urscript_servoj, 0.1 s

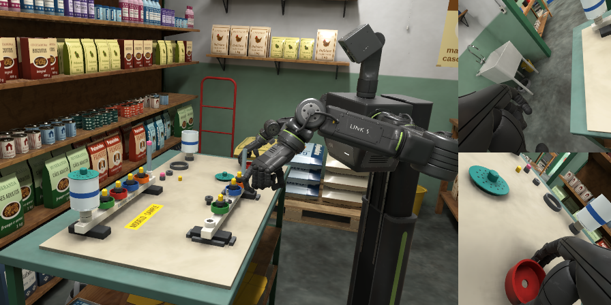R joints 115 132 -128 118 65 -45 4, 287 -520 29, 0 0 -100, 99 -17 0, 58, tips 12 5 104, 20 75 106, 6 76 106, -8 33 56, -18 33 50. L joints 102 76 -88 103 73 -73 39, 532 405 264, 0 0 -100, -98 -20 1, 28, tips 13 -11 90, 13 -67 92, 5 -37 62, -9 -34 55, -18 -33 50. Torso joints 753. Base. Camera 814 1207 598, -23 -93 -28, -97 23 5
servoj([2.0061, 2.3032, -2.2263, 2.0541, 1.1269, -0.7868, 0.0614]) # right
rq_move(71) # right
set_thumb([0.012, 0.005, 0.104]) # right
set_index([0.020, 0.075, 0.106]) # right
set_middle([0.006, 0.076, 0.106]) # right
set_ring([-0.008, 0.033, 0.056]) # right
set_little([-0.018, 0.033, 0.050]) # right
servoj([1.7860, 1.3344, -1.5411, 1.7909, 1.2807, -1.2823, 0.6806]) # left
rq_move(166) # left
set_thumb([0.013, -0.011, 0.090]) # left
set_index([0.013, -0.067, 0.092]) # left
set_middle([0.005, -0.037, 0.062]) # left
set_ring([-0.009, -0.034, 0.055]) # left
set_little([-0.018, -0.033, 0.050]) # left
set_torso([0.753])
set_base([0.000, 0.000, 0.0000])

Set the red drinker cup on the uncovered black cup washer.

servoj([2.0087, 2.3040, -2.2287, 2.0551, 1.1182, -0.7889, 0.0723]) # right
rq_move(99) # right
set_thumb([0.012, 0.008, 0.104]) # right
set_index([0.020, 0.071, 0.106]) # right
set_middle([0.006, 0.070, 0.106]) # right
set_ring([-0.008, 0.034, 0.056]) # right
rq_move(164) # left
set_thumb([0.012, -0.011, 0.090]) # left
set_index([0.013, -0.068, 0.092]) # left
set_little([-0.018, -0.033, 0.049]) # left
set_base([0.000, 0.000, 0.0002])
